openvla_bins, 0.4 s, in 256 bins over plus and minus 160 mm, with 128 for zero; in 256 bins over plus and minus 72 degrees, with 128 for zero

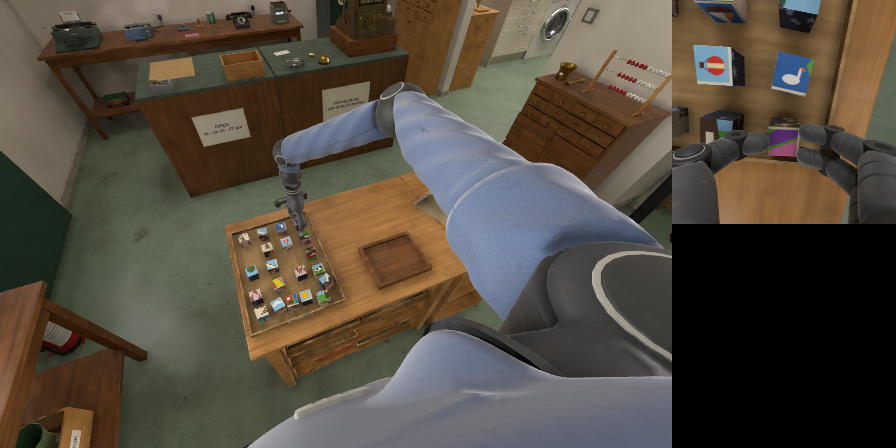R -163 -13 1194, 0 64 77, -41 -70 58, 32, tips 0 -28 159, 15 26 160, -15 26 160. Base. Head -28 50. Camera 959, 0 -64 -77

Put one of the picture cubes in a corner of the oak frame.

138 109 97 128 128 128 29 128 130 127 128 127 128 128 126 127 128 128 128 128 128
